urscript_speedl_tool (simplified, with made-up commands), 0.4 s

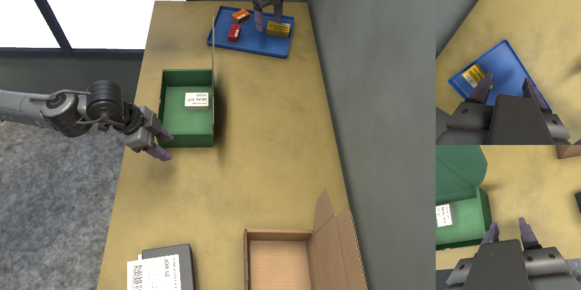R -133 679 399, 47 88 1, 2 0 -100, 46. L 177 701 910, 13 97 -21, -85 0 -52, 67. Base. Camera 800, 0 86 51, 100 0 0

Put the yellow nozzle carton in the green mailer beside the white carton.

right: speedl(in_tool([0.000, 0.000, 0.000, 0.00, 0.00, 0.00]), a=5)
right: rq_move(130)
left: speedl(in_tool([-0.037, 0.003, 0.130, 0.00, 0.13, 0.01]), a=5)
left: rq_move(73)
set_base([0.000, 0.000, 0.000])
